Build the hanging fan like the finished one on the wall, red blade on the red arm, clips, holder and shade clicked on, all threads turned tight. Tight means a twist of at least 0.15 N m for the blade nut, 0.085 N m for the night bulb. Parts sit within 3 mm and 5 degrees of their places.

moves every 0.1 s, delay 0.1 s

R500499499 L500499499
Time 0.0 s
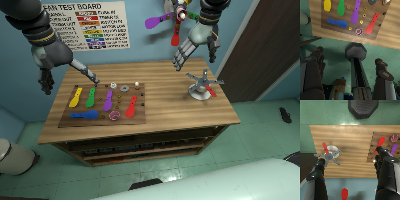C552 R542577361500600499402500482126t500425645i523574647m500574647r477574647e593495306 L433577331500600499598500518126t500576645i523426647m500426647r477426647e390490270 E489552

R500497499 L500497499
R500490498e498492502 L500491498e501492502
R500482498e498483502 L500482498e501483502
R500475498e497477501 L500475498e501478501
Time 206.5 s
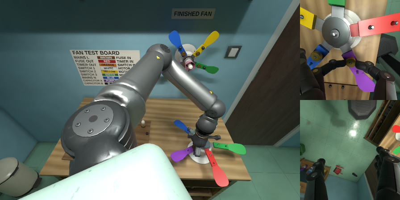C542 R631579221499600499457500590126t500425645i523574647m500574647r477574647e591497158 L556664339501600507489507401020t500521628i523397628m500484630r477397628e505550368 E564542

L499497499500463499500t500506500m500495500
L499498499500462500500t500509501i500499500m500491500r500500501e504503499
L499498499499461500500t500507501i500499499
L499499499500461500500t500503501r500501501
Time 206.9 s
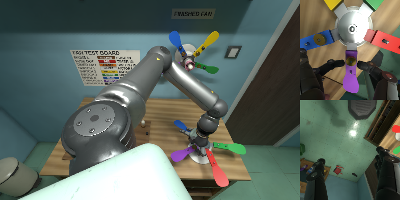C542 R631580221499600499457500590126t500425645i523574647m500574647r477574647e591497158 L556664339497600506542507410031t500527628i523397629m500478630r477396628e505552368 E564542

L499500499500462500500t500499501
L499499499500461499500i500498498
L499499499500461499500e500503500
L499499499500462500500
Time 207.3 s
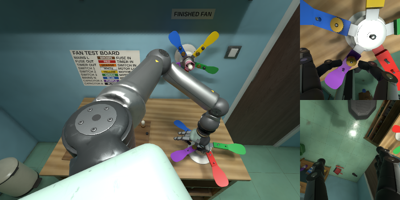C542 R631580221499600499457500590126t500425645i523574647m500574647r477574647e591497158 L555664339494600504585507448035t500527629i523400632m500475630r477398629e505555368 E564542

L499499499500462500500
L499499498500462500500
L499499499500461500500
L499499499500462499500
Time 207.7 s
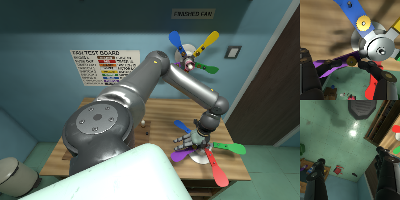C542 R631580221499600499457500590126t500425645i523574647m500574647r477574647e591497158 L556664339493600500600507502035t500527629i523399631m500475630r477398629e504556368 E564542

L499499499500461499500i500497497e496504501
L499499499499461500500
L500499499499462500500
L499500498500462500500
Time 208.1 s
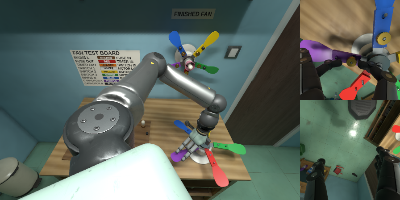C542 R631580221499600499457500590126t500425645i523574647m500574647r477574647e591497158 L556664339494600496582507557035t500527629i523399631m500475630r477398629e501558369 E564542

L500500498500461500500
L500499499500461499500e495503501
L499499500500461499500
L500499499500462499500
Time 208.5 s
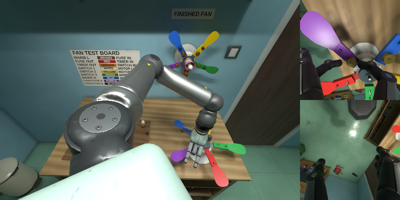C542 R631580221499600499457500590126t500425645i523574647m500574647r477574647e591497158 L556664338498600494537507593035t500527629i523399631m500475630r477398629e497560369 E564542

L500499499499462500500
L499499499499462500500
L500500500500462500500
L500501499500464500500e499502500
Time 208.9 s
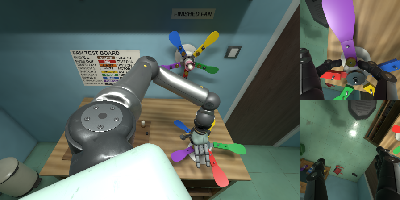C542 R631580221499600499457500590126t500425645i523574647m500574647r477574647e591497158 L556664338502600493480507598035t500527629i523399631m500475630r477398629e494562370 E564542

L499501499500477500500
L499501500
hold
hold
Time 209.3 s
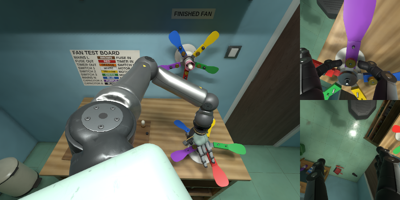C542 R631579221499600499457500590126t500425645i523574647m500574647r477574647e591497158 L556664338503600494454507589035t500527629i523399631m500475630r477398629e493563370 E564542

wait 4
L501500499t500497500i500498498m500503501
L502500500500501500500t500493500m500506501
L501499500t500490500m500510501
Lt500489500m500511500
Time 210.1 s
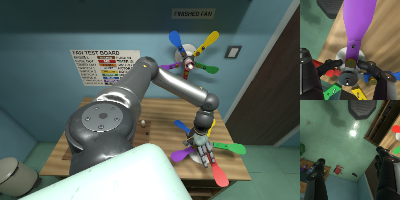C542 R631579221499600499457500590126t500425645i523574647m500574647r477574647e591497158 L557665339503600494455507589031t500525629i523400631m500476631r477398629e493563370 E564542

Lt500500499i500498498m500504498r500501501
Lt500495495i500500499m500511492r500504503
Lt500488490i500502502m500521484r500506505
Lt500483487i500505504m500526480r500506505
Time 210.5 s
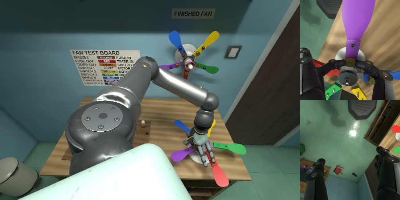C542 R631579221499600499457500590126t500425645i523574647m500574647r477574647e591497158 L557664339503600494455507589020t500521629i523401632m500484630r477398630e493563370 E564542

Lt500483489i500505504m500524483r500506505
Lt500479488i500506504m500528482r500506505
Li500505503m500528481r500507505
Lt500480487i500504503r500507504
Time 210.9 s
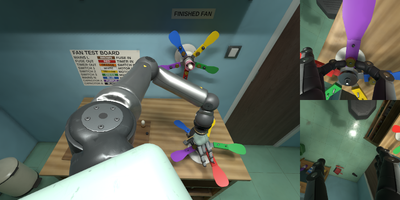C542 R631579221499600499457500590126t500425645i523574647m500574647r477574647e591497158 L557665339503600494455507589018t500520629i523407637m500484629r477405636e493563370 E564542

Li500493494r500493494
Li500487489r500487490
Li500492493
Li500493494
